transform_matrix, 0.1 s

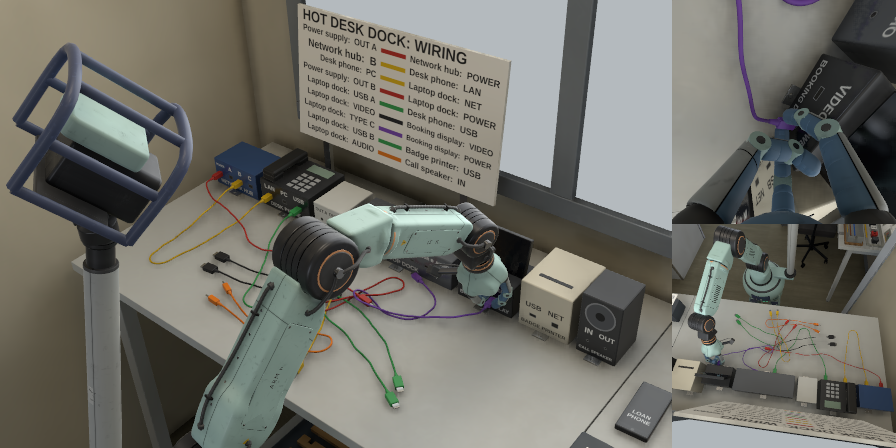R 633 -80 44, 37 5 -93, 93 -4 37, 18, tips 0 28 102, 12 1 148, -11 3 148. Base. Camera -501 -759 1179, 59 56 -58, 65 -76 -7
matrix: 0.017 0.930 0.367 0.633 0.998 -0.036 0.045 -0.080 0.055 0.365 -0.929 0.044; gripper: 0.018; thumb: 0.000 0.028 0.102; index: 0.012 0.001 0.148; middle: -0.011 0.003 0.148
base: 0.000 0.000 0.000

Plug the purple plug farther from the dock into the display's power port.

matrix: 0.069 0.924 0.377 0.638 0.996 -0.085 0.027 -0.078 0.057 0.373 -0.926 0.044; gripper: 0.023; index: -0.013 0.005 0.137; middle: 0.016 0.004 0.134
